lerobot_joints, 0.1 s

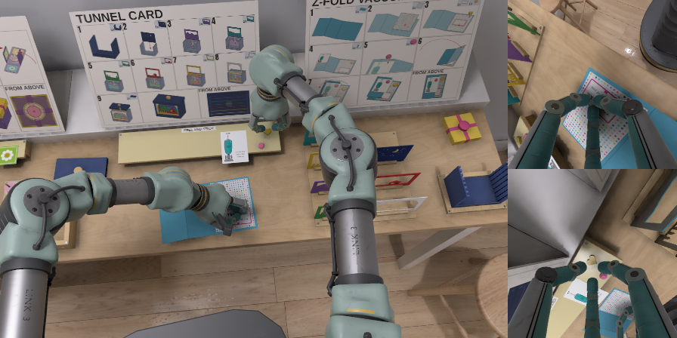R joints 83 21 -102 42 123 -89 -126, 656 -248 83, 0 0 -100, -99 11 0, 21, tips 0 -19 146, 16 9 146, -16 10 147. L joints 87 2 -130 81 123 -23 29, 462 -128 18, -5 -54 -84, -82 51 -27, 7, tips 0 11 145, 11 -6 147, -10 -4 146. Torso joints 414. Base. Camera 127 -97 1081, 38 -8 -92, -21 -98 0
{"right_j1.pos": 83.0, "right_j2.pos": 20.6, "right_j3.pos": -102.3, "right_j4.pos": 42.1, "right_j5.pos": 122.9, "right_j6.pos": -89.2, "right_j7.pos": -125.9, "right_grip.pos": 15, "right_thumb_x.pos": 0.0, "right_thumb_y.pos": -18.6, "right_thumb_z.pos": 146.3, "right_index_x.pos": 15.6, "right_index_y.pos": 9.2, "right_index_z.pos": 146.5, "right_middle_x.pos": -16.1, "right_middle_y.pos": 9.5, "right_middle_z.pos": 146.7, "left_j1.pos": 86.7, "left_j2.pos": 1.5, "left_j3.pos": -130.1, "left_j4.pos": 81.4, "left_j5.pos": 123.4, "left_j6.pos": -22.9, "left_j7.pos": 28.8, "left_grip.pos": 5, "left_thumb_x.pos": 0.0, "left_thumb_y.pos": 10.7, "left_thumb_z.pos": 145.4, "left_index_x.pos": 10.9, "left_index_y.pos": -6.3, "left_index_z.pos": 146.7, "left_middle_x.pos": -9.8, "left_middle_y.pos": -4.2, "left_middle_z.pos": 145.7, "t1.pos": 413.6, "forward.pos": 0.0, "left.pos": 0.0, "turn_left.pos": 0.0}

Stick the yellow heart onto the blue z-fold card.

{"right_j1.pos": 81.7, "right_j2.pos": 19.9, "right_j3.pos": -102.0, "right_j4.pos": 40.3, "right_j5.pos": 122.2, "right_j6.pos": -88.3, "right_j7.pos": -127.2, "right_grip.pos": 24, "right_thumb_x.pos": 0.0, "right_thumb_y.pos": -25.5, "right_thumb_z.pos": 146.3, "right_index_x.pos": 22.5, "right_index_y.pos": 13.2, "right_index_z.pos": 146.5, "right_middle_x.pos": -22.2, "right_middle_y.pos": 12.6, "right_middle_z.pos": 146.7, "left_j1.pos": 86.9, "left_j2.pos": 1.6, "left_j3.pos": -129.7, "left_j4.pos": 81.5, "left_j5.pos": 124.3, "left_j6.pos": -24.5, "left_j7.pos": 28.5, "left_grip.pos": 18, "left_thumb_x.pos": 0.0, "left_thumb_y.pos": 28.4, "left_thumb_z.pos": 151.4, "left_index_x.pos": 10.8, "left_index_y.pos": -5.8, "left_index_z.pos": 147.0, "left_middle_x.pos": -20.7, "left_middle_y.pos": -8.7, "left_middle_z.pos": 150.2, "t1.pos": 413.2, "forward.pos": 0.0, "left.pos": -0.1, "turn_left.pos": 0.0}
